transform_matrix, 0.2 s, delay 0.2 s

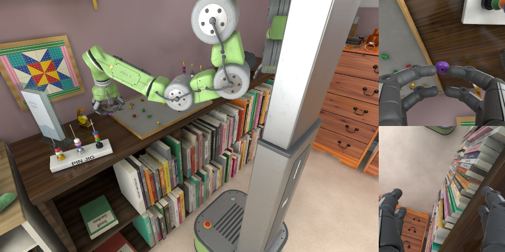R 252 -525 85, 0 0 -100, 91 41 0, 126, tips 18 -74 147, 18 74 147, -18 74 147, -18 -74 147. L 506 378 124, 33 -9 -94, 26 96 0, 15, tips 18 15 130, 18 -15 130, -18 -13 129, -18 12 129. Base. Camera -304 665 549, 61 -57 -55, -69 -72 -3
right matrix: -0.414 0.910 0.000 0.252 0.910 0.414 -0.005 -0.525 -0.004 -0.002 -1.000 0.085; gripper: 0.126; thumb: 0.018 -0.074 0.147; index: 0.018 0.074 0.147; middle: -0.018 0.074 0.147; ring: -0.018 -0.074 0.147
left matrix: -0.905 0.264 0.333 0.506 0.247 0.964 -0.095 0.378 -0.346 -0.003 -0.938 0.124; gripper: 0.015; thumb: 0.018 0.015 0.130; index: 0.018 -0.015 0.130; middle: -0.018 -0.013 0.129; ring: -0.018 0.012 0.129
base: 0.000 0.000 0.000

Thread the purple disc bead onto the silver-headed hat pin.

right matrix: -0.414 0.910 0.000 0.252 0.910 0.414 -0.005 -0.525 -0.004 -0.002 -1.000 0.086
left matrix: -0.906 0.262 0.331 0.484 0.247 0.965 -0.088 0.478 -0.343 0.002 -0.939 0.158; gripper: 0.000; thumb: 0.018 0.014 0.129; index: 0.018 -0.012 0.129
